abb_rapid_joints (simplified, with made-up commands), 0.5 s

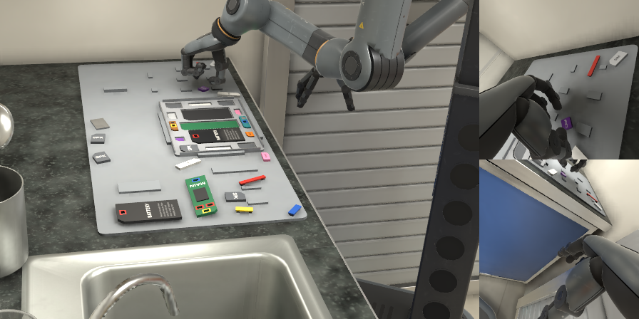R joints -40 35 -45 111 -45 -34 65, 231 -139 767, 0 0 -100, 98 17 0, 96, tips 17 -13 122, 29 106 123, 6 107 125, -18 107 121. L joints -2 10 -42 100 -17 -61 39, 477 40 846, 0 0 -100, -99 14 0, 16, tips 17 -23 108, 26 -69 109, 6 -44 75, -13 -40 67. Torso joints 781. Camera -101 1579 1546, 26 -84 -48, -94 -32 5
T_ROB_R: MoveAbsJ [-39.7,35.3,-45.3,111.2,-44.8,-34.1,64.6], v10, fine, tool0;
T_ROB_R: g_MoveTo 96.0;
T_ROB_R: Set_thumb [16.8,-12.8,121.9];
T_ROB_R: Set_index [29.1,106.0,123.5];
T_ROB_R: Set_middle [5.6,107.1,124.6];
T_ROB_R: Set_ring [-18.0,106.8,121.1];
T_ROB_L: MoveAbsJ [-2.1,9.9,-41.6,99.9,-16.5,-61.4,39.3], v10, fine, tool0;
T_ROB_L: g_MoveTo 16.4;
T_ROB_L: Set_thumb [17.0,-23.3,107.9];
T_ROB_L: Set_index [25.9,-68.7,109.3];
T_ROB_L: Set_middle [5.6,-43.8,74.7];
T_ROB_L: Set_ring [-13.1,-40.5,66.8];
Set_torso [781.2];

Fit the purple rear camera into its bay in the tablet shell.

T_ROB_R: MoveAbsJ [-39.8,35.3,-45.3,111.1,-44.9,-34.0,64.7], v10, fine, tool0;
T_ROB_R: Set_thumb [16.8,-12.7,121.9];
T_ROB_R: Set_index [29.1,105.9,123.5];
T_ROB_R: Set_middle [5.6,107.0,124.6];
T_ROB_L: MoveAbsJ [-0.1,13.0,-44.4,96.8,-15.7,-58.8,43.9], v40, fine, tool0;
T_ROB_L: g_MoveTo 5.4;
T_ROB_L: Set_thumb [17.0,-29.7,107.9];
T_ROB_L: Set_index [24.5,-57.7,109.4];
T_ROB_L: Set_middle [5.6,-43.5,74.0];
T_ROB_L: Set_ring [-13.1,-40.5,66.9];
